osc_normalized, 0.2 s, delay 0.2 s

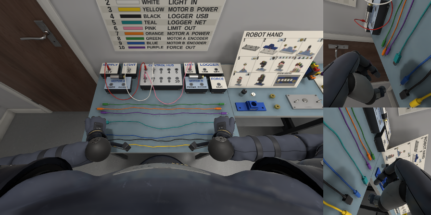R 292 -287 90, 2 -61 -79, 100 -1 3, 11, tips 15 29 124, 16 65 126, 6 44 74, -10 40 66, -21 39 60. L 292 301 90, 3 61 -79, -100 0 -4, 10, tips 15 -29 124, 15 -64 126, 6 -43 74, -10 -40 66, -22 -39 60. Base. Head 0 63. Camera 113 0 667, 45 0 -89, 0 -100 0

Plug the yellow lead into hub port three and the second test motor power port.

[-0.107, -0.087, -0.033, -0.055, 0.001, 0.001, 0.79, 0.000, 0.000, 0.000, 0.000, 0.000, 0.000, 0.000, 0.000, 0.000, 0.000, 0.000, 0.000, 0.000, 0.000, 0.000, -0.111, 0.022, -0.036, 0.045, -0.008, -0.003, 0.78, 0.000, 0.000, 0.000, 0.000, 0.000, 0.000, 0.000, 0.000, 0.000, 0.000, 0.000, 0.000, 0.000, 0.000, 0.000, 0.000, 0.000, 0.000, 0.000, 0.000]
